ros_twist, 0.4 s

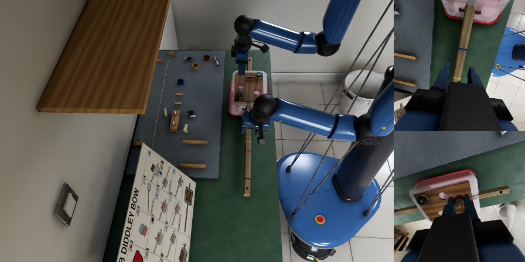R 400 -317 124, 1 0 -100, -31 -95 0, 25. L 440 -18 91, 9 -29 -95, -95 25 -17, 44. Base. Camera 687 723 1142, -4 -60 -80, -98 16 -8

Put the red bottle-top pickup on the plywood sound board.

right_twist: {linear: {x: -0.041, y: 0.190, z: -0.045}, angular: {x: 0.00, y: 0.00, z: 0.12}}
right_gripper: {position: 0.022}
left_twist: {linear: {x: 0.000, y: 0.000, z: 0.000}, angular: {x: 0.00, y: 0.00, z: 0.00}}
left_gripper: {position: 0.044}
cmd_vel: {linear: {x: 0.000, y: 0.000}, angular: {z: 0.000}}
